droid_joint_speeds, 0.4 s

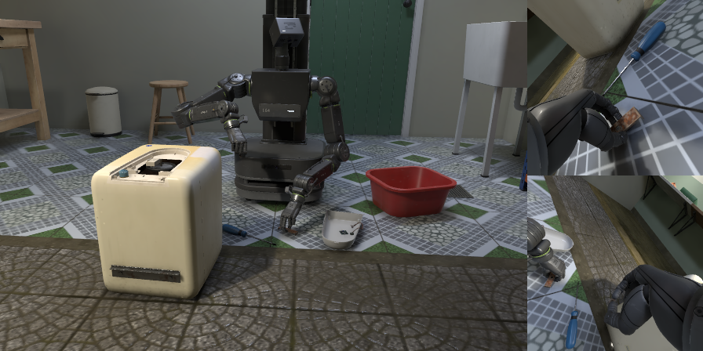R joints 56 46 -60 116 55 -70 27, 500 -109 325, 0 0 -100, 81 59 0, 2, tips 14 28 91, 15 46 92, 6 38 54, -9 36 48, -18 35 43. L joints 12 15 -35 79 19 -45 2, 486 79 23, 0 -1 -100, -88 48 0, 17, tips 13 -24 104, 19 -54 105, 5 -54 105, -8 -34 48, -18 -34 44. Torso joints 98. Base. Camera 2065 215 779, -94 -14 -31, -15 99 0

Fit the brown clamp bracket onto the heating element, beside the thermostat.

[0.00, 0.00, 0.00, 0.00, 0.00, 0.00, 0.00, 1.00, 0.000, 0.000, 0.000, 0.000, 0.000, 0.000, 0.000, 0.000, 0.000, 0.000, 0.000, 0.000, 0.000, 0.000, 0.000, 0.01, 0.10, 0.07, 0.55, 0.02, -0.49, 0.12, 0.97, 0.000, 0.000, 0.000, 0.000, 0.000, 0.000, 0.000, 0.000, 0.000, -0.002, -0.002, -0.002, -0.001, -0.002, 0.001, 0.000, 0.000, 0.000, 0.000]
